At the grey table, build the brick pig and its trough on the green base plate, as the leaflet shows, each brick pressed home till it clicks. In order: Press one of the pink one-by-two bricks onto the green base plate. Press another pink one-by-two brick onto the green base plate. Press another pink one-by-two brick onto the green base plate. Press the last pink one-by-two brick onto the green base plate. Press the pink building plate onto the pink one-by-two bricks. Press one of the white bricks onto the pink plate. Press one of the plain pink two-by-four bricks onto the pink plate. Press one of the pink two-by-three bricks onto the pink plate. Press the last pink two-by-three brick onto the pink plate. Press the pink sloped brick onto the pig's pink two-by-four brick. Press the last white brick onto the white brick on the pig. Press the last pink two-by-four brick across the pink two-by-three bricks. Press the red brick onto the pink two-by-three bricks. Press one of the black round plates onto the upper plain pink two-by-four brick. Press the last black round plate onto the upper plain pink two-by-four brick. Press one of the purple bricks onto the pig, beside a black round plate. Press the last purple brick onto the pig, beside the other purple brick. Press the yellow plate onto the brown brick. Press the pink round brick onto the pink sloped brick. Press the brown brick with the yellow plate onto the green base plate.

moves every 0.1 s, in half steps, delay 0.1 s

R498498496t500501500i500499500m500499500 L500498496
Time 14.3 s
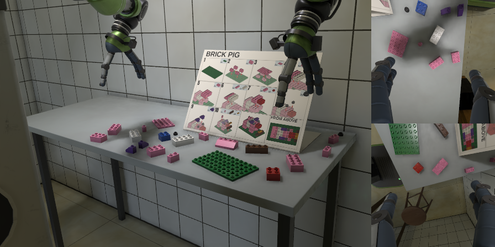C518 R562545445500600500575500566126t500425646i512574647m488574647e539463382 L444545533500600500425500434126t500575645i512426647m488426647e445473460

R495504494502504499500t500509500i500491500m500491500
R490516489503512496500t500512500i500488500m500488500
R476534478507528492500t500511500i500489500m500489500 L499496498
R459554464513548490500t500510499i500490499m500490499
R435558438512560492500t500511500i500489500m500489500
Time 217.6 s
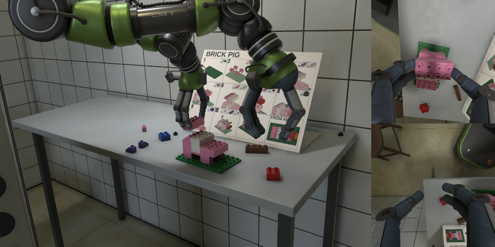C518 R537553407500600501417500556033t500474646i512524647m488524647e437492412 L503568477498600499561502580057t500538645i512464646m488464646e416490502

L576510427500514500500
L552510451
L527508474
hold
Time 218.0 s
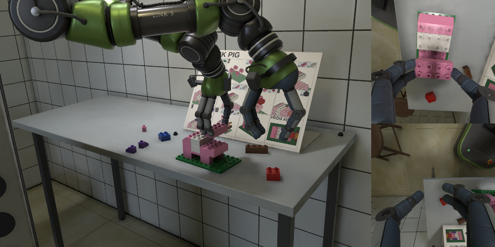C518 R538553407500600501417499556033t500474646i512524647m488524647e437492412 L516569465498600499566502575057t500538645i512464646m488464646e434482491

hold
hold
hold
hold
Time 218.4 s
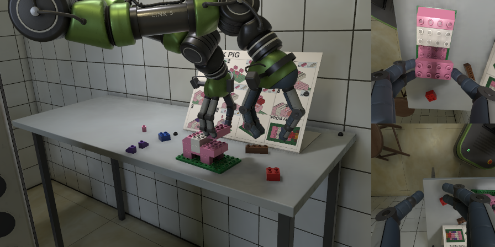C518 R537553407500600501417500556033t500474646i512524647m488524647e436492412 L517570464498600499567502575057t500538645i512464646m488464646e436481490

R498498501 L493502503501502502500
L489506505504502505500
L482514509508502507500
L479520508511502508500
L477524508
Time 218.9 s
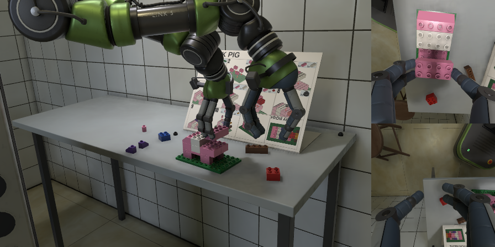C518 R537553407500600501417500556033t500474646i512524647m488524647e437492412 L516571465495600502567502574057t500538645i512464646m488464646e437480489

L482524509
L487516506
hold
hold
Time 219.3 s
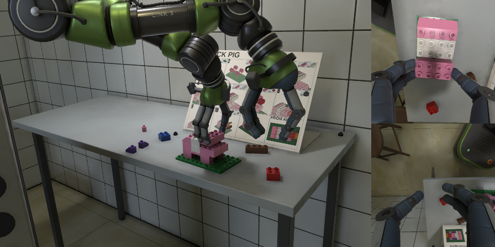C518 R537553407500600501417499556033t500474646i512524647m488524647e436492412 L513575466493600504568501574057t500538645i512464646m488464646e438480488

L496500502
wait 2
L497500504500498500500
hold
L495502504501498502500
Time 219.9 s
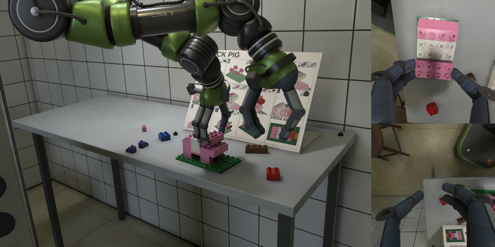C518 R537553407500600501417499556033t500474646i512524647m488524647e436492412 L513575466493600504567501574057t500538645i512464646m488464646e438480488

L496502502
L496504502
L498504501
L496506502
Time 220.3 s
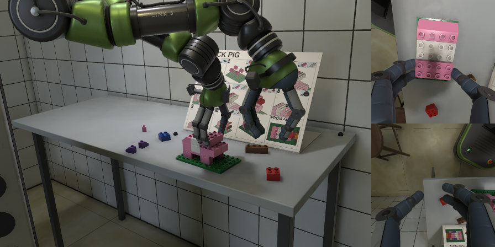C518 R537553407500600501417499556033t500474646i512524647m488524647e437492412 L513576466492600505567502574057t500538645i512464646m488464646e439479488

L498508501
L498512501
L496516502
L496522502
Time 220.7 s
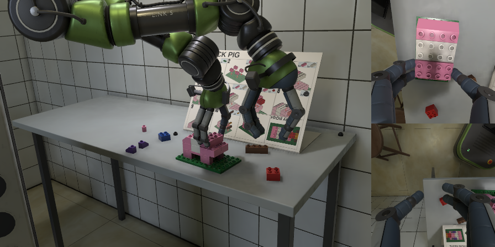C518 R537553407500600501417500556033t500474646i512524647m488524647e437492412 L513577466492600505567502574057t500538645i512464646m488464646e440478487

L496524502
L495522503
hold
hold
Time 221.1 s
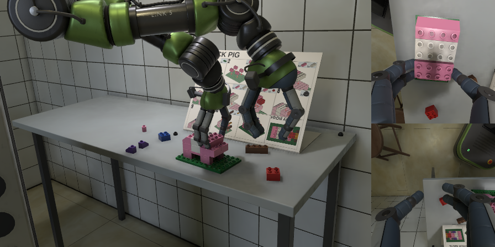C518 R537553407500600501417500556033t500474646i512524647m488524647e437492412 L513578466492600505567501574057t500538645i512464646m488463646e441477486

hold
L495510503
L495502503
L495500503
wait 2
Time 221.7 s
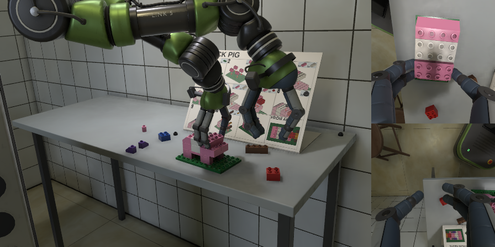C518 R537553407500600501417500556033t500474646i512524647m488524647e437492412 L513578466492600505567502574057t500538645i512463646m488463646e441478487

hold
hold
L495500503t500487498i500511499m500511499
L495498503t500499500i500500501m500500501
L495492503t500501500i500499500m500499500
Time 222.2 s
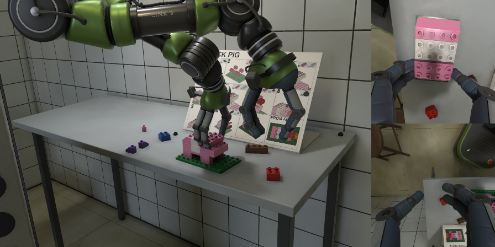C518 R537553407500600501417499556033t500474646i512524647m488524647e437492412 L513577466492600505567502574058t500538645i512463647m488463647e440478487

L495484503t500502500i500498500m500498500
L496474502t500502500i500498500m500498500
L498466501i500498500m500498500
L498466501
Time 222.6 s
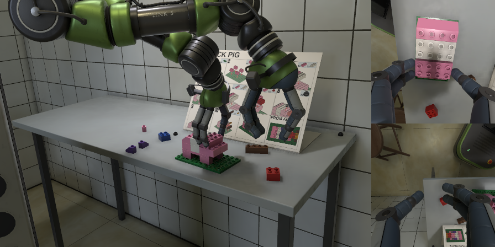C518 R537553407500600501417499556033t500474646i512524647m488524647e436492412 L513576467492600505567502574063t500541645i512461647m488461647e438479488

L497470499
hold
hold
L498496501
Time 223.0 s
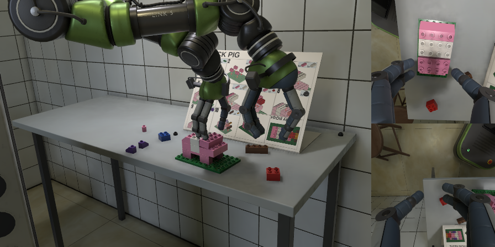C518 R537553407500600501417499556033t500474646i512524647m488524647e436492412 L513571467492600505567502574065t500541645i512460647m488460647e436481489

Lt500501501
hold
hold
L497500504496500495500t500491500i500508500m500508500
L496502506492500493500t500488500i500512500m500512500
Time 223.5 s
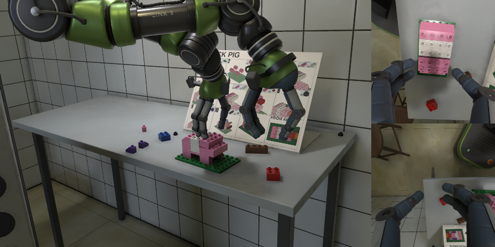C518 R537553407500600501417499556033t500474646i512524647m488524647e437492412 L513571467492600505567502574065t500542646i512460647m488460647e436481489

L495502509487500491500t500488500i500512500m500512500
L495502509487500491500t500495500i500504500m500504500
L496506506489500492500t500492498i500506498m500506498
L495512504t500496500i500504500m500505500
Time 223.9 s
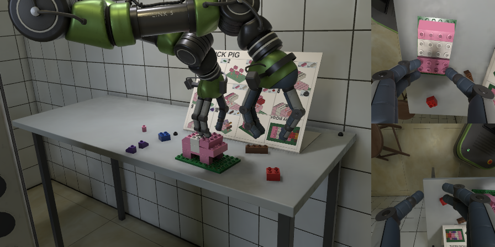C518 R537553407500600501417499556033t500474646i512524647m488524647e436492412 L512571467497600499567503574043t500530646i512470647m488470647e432484493

L498520501t500494499i500506499m500506499
L496528502t500486496i500511497m500511497
L498532501t500498500i500502500m500502500
L496538502t500495499i500503501m500502500
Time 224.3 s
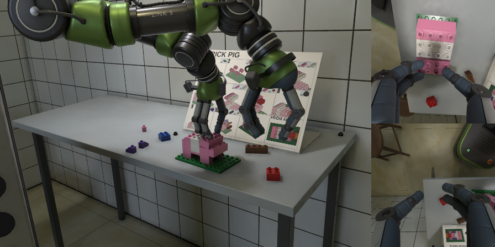C518 R537553407500600501417500556033t500474646i512524647m488524647e437492412 L513574468498600497567503574025t500521644i512478645m488479645e431484493

L496530500i500501501
hold
Lt500501501i500501501
L497524499i500500501
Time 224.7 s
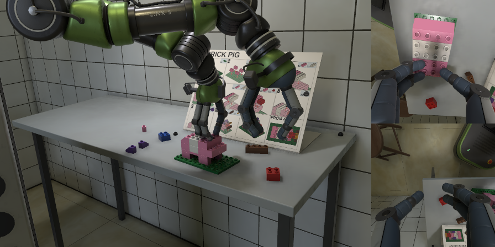C518 R537552407500600501417500556033t500474646i512524647m488524647e437492412 L512574468499600497567503574025t500520643i512478645m488478645e432483493

L497514499m500500501
L497500499
L497488499
L498480501
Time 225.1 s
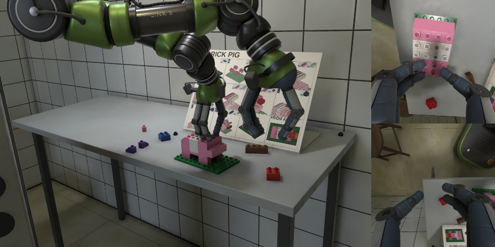C518 R537553407500600501417500556033t500474646i512524647m488524647e437492412 L512574468499600497567503574025t500521643i512478645m488479645e432484493

L498480501i500501501m500501500
Lt500504502i500498502m500498501
Li500498501
hold
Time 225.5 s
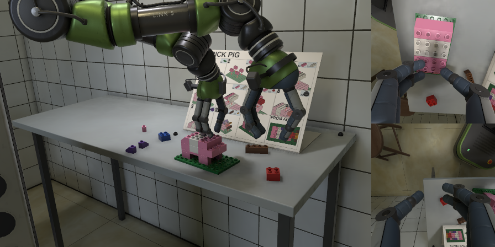C518 R537553407500600501417499556033t500474646i512524647m488524647e437492412 L513572468498600497567503574028t500523645i512477647m488478646e430485494

hold
Lm500499500
Ri500501500m500501500
Rt500491502i500509502m500509502
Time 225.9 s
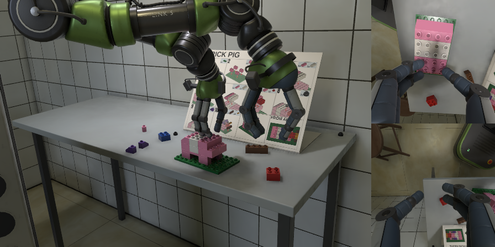C518 R537553407500600501417499556033t500474646i512524647m488524647e437492412 L512572468498600497567503574031t500525646i512476647m488476647e430484494

Rt500477504i500526504m500523504
Rt500461502i500536502m500539502
Rt500462498i500536498m500539498
Ri500525496m500526496
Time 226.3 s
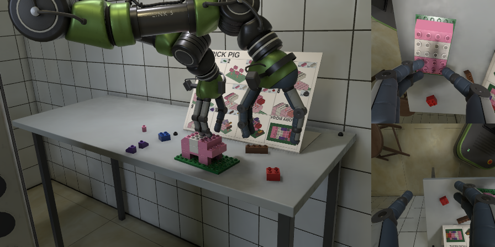C518 R537553407500600501417500556090t500446650i512553651m488553651e437492412 L512572468498600497567503574031t500525646i512476647m488476647e430484494

Rt500486496i500516496m500514496
Ri500508498
hold
R496498502500502500500t500505500i500494500m500495500 L496496502
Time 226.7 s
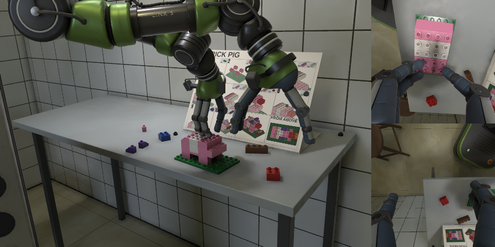C518 R537553407500600501417499556126t500426646i512573647m488573647e437492412 L512572468498600497567503574031t500525646i512476647m488476647e430484494

R498500505500510500500t500512500i500488500m500488500 L495486503
R500506509500522500500i500488500 L485480505
R503512516500542500500t500510499i500489499m500490499 L460480514
R506518522500562500500t500511500i500489500m500489500 L429488527502500499500
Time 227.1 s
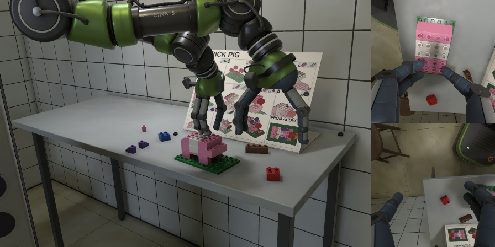C518 R538553408500600501421499561107t500437646i512561647m488561647e437492412 L511570468499600497567503574031t500525646i512476647m488476647e429485494

R506520526500580500500t500511500i500488500m500489500 L395500540504500498500
R506520528497590499500t500512500i500488500m500488500 L377508549
R506520528497594499500t500511498i500488496m500489497 L376512547504500498500
R508520527497596499500t500511493i500488491m500488493 L390512543504500498500
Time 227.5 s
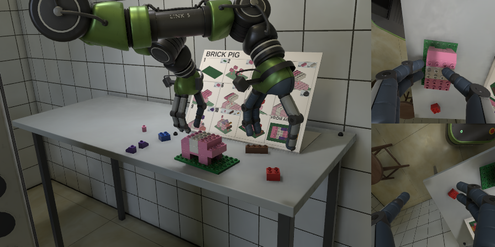C518 R539557412500600501454499589080t500450646i512547647m488548647e444493413 L496570474499600498567502574031t500525646i512476647m488476647e414490501

R507520525499598498500t500512488i500487485m500487487 L418510532
R507518523502598495500t500512486i500489488m500488487 L446508521
R506518522505596487500t500509493i500497497m500495495 L472504511
R505518520507592477500i500498499m500498499 L486502504
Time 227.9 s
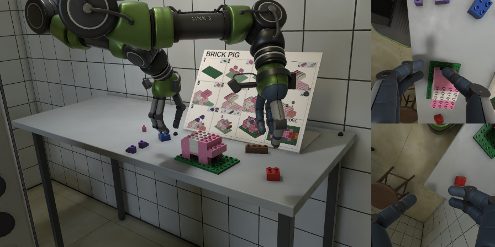C518 R540560416502600501506499600048t500466633i512531632m488532633e455492415 L483571479500600500567500574031t500525646i512476647m488476647e401492509

R503516521509592472500t500502497i500497498m500498497
R500516520513590472500t500502497i500498497m500498497
R500516520517592474500i500498498m500498497
R502518519520592482500m500499499
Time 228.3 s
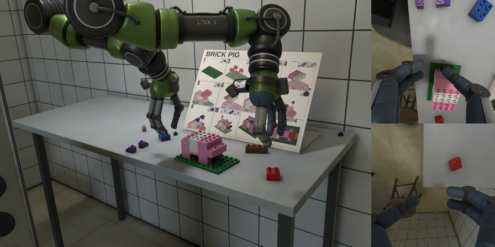C518 R541563420517598501553490584042t500470630i512529631m488530631e458492416 L482571479500600500567500574031t500525646i512476647m488476647e399492509

R505518520523594487500
R508516521524594495500
R505516520526594499500
R507516519525594502500
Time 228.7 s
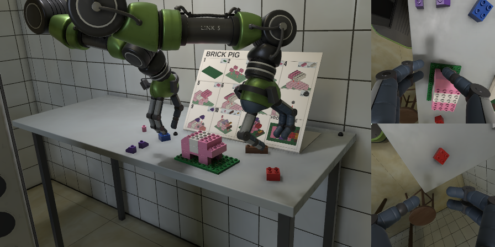C518 R542566423525597502586477545041t500470629i512529631m488529630e459492415 L482572479500600500567500574031t500525646i512476647m488476647e399492509

R505516520526594503500
R505516520525594506500
R506516522523594511500
R506516522519592517500
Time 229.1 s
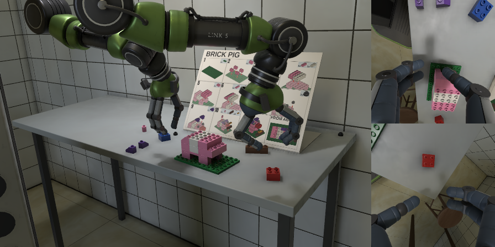C518 R543569426524597503597476493041t500470629i512529631m488529630e463491415 L482572479500600500567500574031t500525646i512476647m488476647e400492509

R508516521516592525500
R508516521512590530500
R510516522506590532500
R508516523506590531500
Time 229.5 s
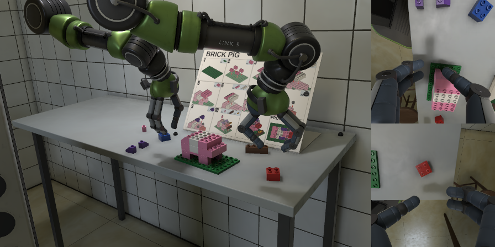C518 R545572429512599501583491445041t500470629i512529631m488529630e469490414 L482572479500600500567500574031t500525646i512476647m488476647e399492509

R507518523504594522500
R505518524501596513500
R506520526501596506500
R505520529501594502500
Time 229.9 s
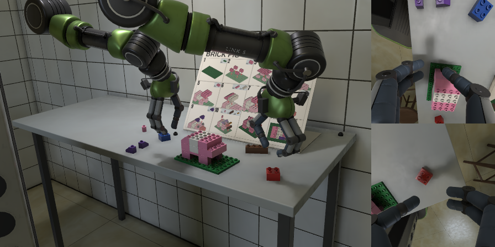C518 R546575433499600500545500411041t500470629i512529631m488529630e474488414 L482572479500600500567500574031t500525646i512476647m488476647e399492509

R506522528502590499500
R506520526501580497500
R506516522501562497500
R503510516501544497500
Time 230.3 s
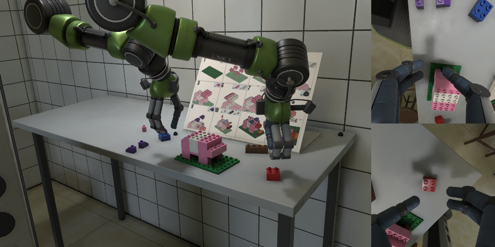C518 R547579437499600500498500400041t500470629i512529631m488529630e469490414 L482572479500600500567500574031t500525646i512476647m488476647e399492509

R500506509
R497502504
hold
R498498501500500500500
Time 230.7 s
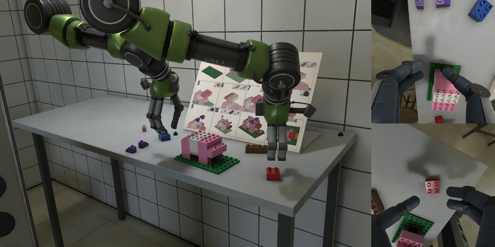C518 R548580439500600501484501401041t500470629i512529631m488529630e466490415 L482572479500600500567500574031t500525646i512476647m488476647e400492509

hold
Rt500501500i500498500m500499500
R497506499t500505500i500495500m500495500
R496518497
R496534495t500505500i500495500m500495500
R494546496t500505500i500495500m500495500
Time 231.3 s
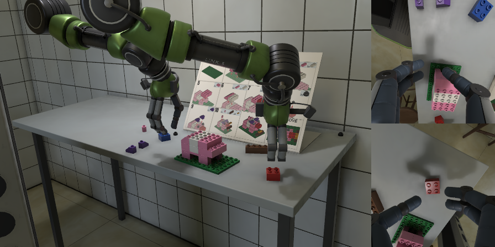C518 R548581439500600501484501401034t500474629i512525630m488526630e466490415 L482572479500600500567500574031t500525646i512476647m488476647e400492509

R496548497t500501500i500499500m500499500
R497540499t500504498i500497499m500497499
R497526499t500501500i500499500m500499500
R496514500t500504499i500497499m500497499
